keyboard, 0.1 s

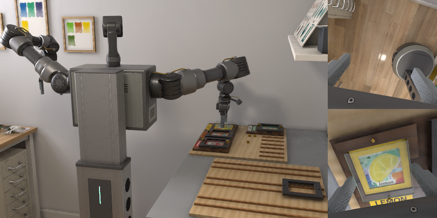R 333 595 2114, -1 100 3, -29 3 -96, 99. L -650 420 2180, 0 100 0, 97 0 -24, 110. Base. Camera 650, 0 23 97, 100 1 0

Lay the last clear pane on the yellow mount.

R> d1 f1 w1 x4
